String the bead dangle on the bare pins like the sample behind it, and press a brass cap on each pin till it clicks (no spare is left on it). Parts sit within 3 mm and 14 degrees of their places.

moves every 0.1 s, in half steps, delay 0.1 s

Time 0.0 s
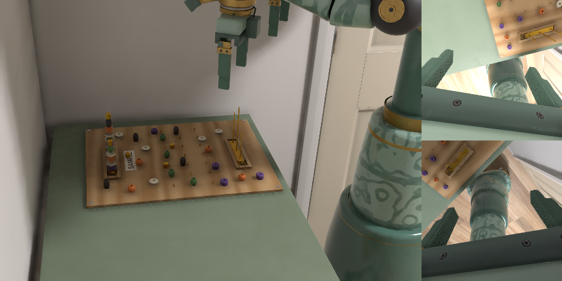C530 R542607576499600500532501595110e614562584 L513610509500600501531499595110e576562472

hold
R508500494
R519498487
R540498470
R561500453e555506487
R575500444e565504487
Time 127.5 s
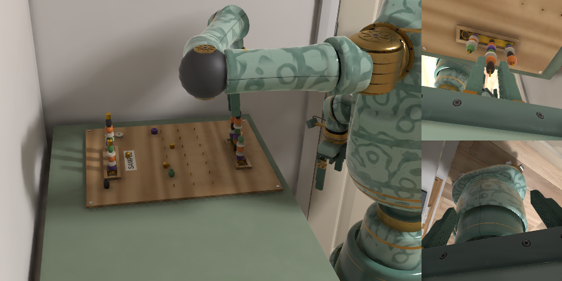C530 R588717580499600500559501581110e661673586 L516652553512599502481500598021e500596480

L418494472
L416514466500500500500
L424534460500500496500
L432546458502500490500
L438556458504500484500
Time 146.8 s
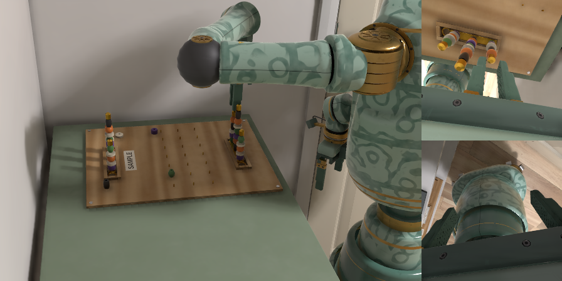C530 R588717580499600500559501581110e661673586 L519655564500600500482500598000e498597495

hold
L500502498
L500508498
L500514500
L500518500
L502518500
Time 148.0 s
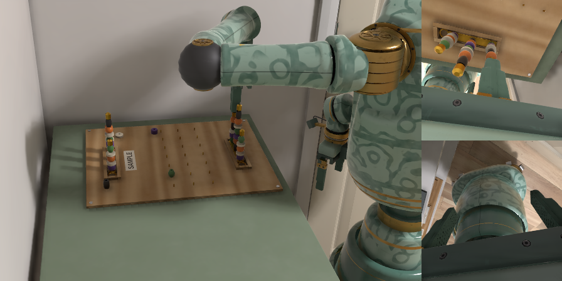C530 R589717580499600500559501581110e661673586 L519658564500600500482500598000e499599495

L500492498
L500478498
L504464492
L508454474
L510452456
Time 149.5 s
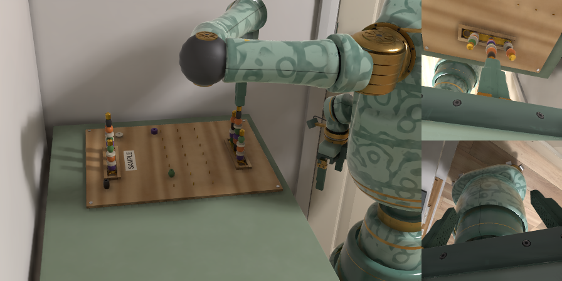C530 R589717580499600500559501581110e661673586 L522649554500600500482500598000e499592485

L500494496
L502486484
L508486470
L510520458
L510558454
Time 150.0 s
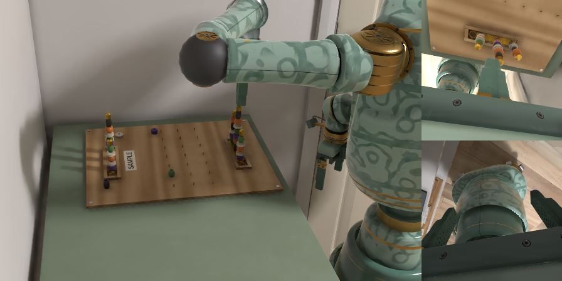C530 R588717580499600500559501581110e661673585 L523649548500600500482500598000e500592480

L506564468
L502548488
L502532498
L502524500
L500522500
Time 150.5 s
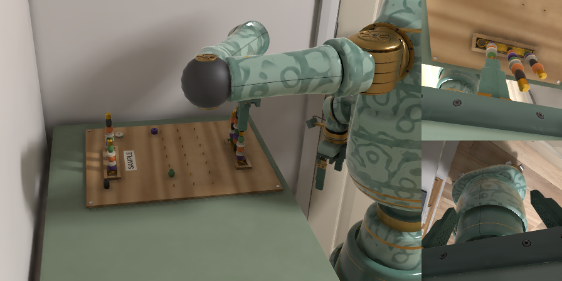C530 R588717580499600500559501581110e661673585 L523660544500600500482500598000e501599476

L500524500
L500526500
hold
hold
L500510500
L500492500e500502498
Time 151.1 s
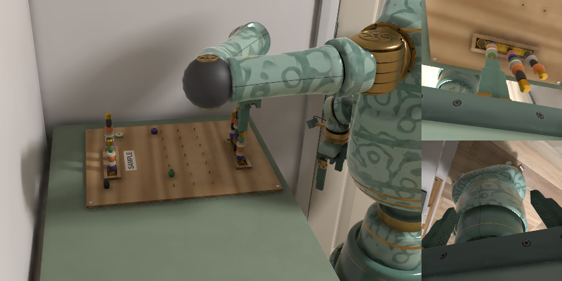C530 R589718580499600500559501581110e661673586 L523660544500600500482500598000e501599476

L500474500
L504456500
L506432500
L506416500
L504426500
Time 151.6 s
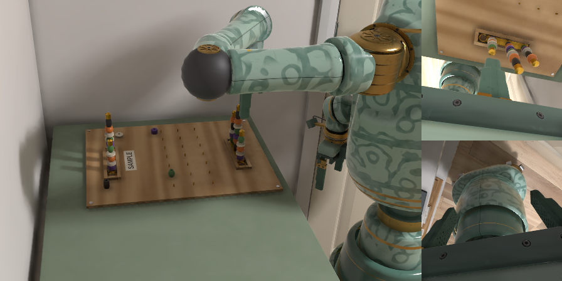C530 R588717580499600500559501581110e661673585 L524647544500600500482500598000e501592475

L504450500
L504474500
hold
hold
hold
hold
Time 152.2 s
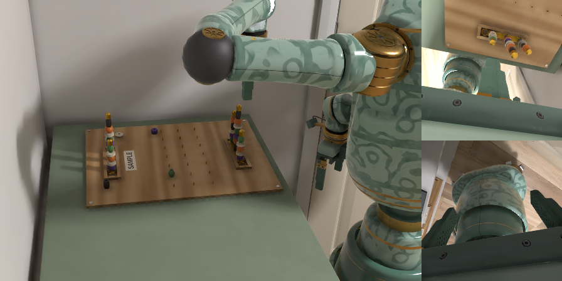C530 R588717580499600500559501581110e661673585 L525640544500600500482500598000e502587476

hold
L500502500
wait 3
L500486500500500500540
L500470498500500500540
L500448492500500500540
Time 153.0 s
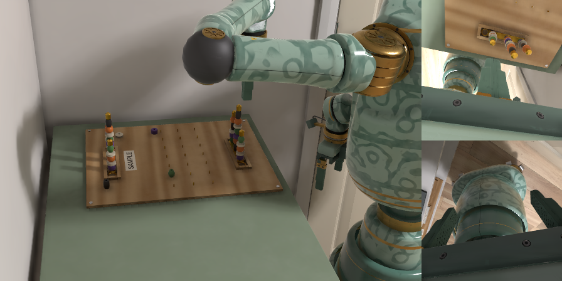C530 R588717580499600500559501581110e661673585 L524638544500600500482500598027e502585475

L498434488500500500540
L498444488500500500540e514456484
L498462490500500500530e512468490
L498480494
hold
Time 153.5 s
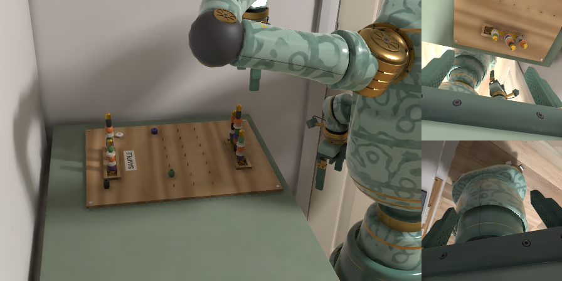C530 R588717580499600500559501581110e661673585 L524625542500600500482500598110e505577472

hold
hold
hold
hold
hold
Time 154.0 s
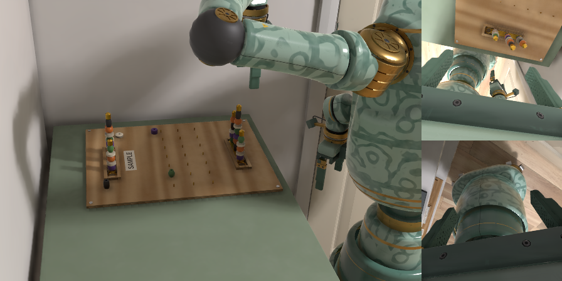C530 R588717580499600500559501581110e661673585 L524625541500600500482500598110e505577472

hold
hold
hold
hold
hold
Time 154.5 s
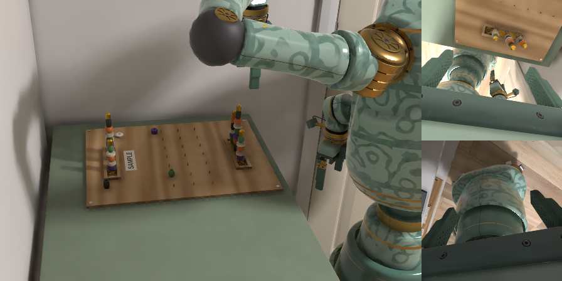C530 R588717580499600500559501581110e661673585 L524625541500600500482500598110e505577472

done
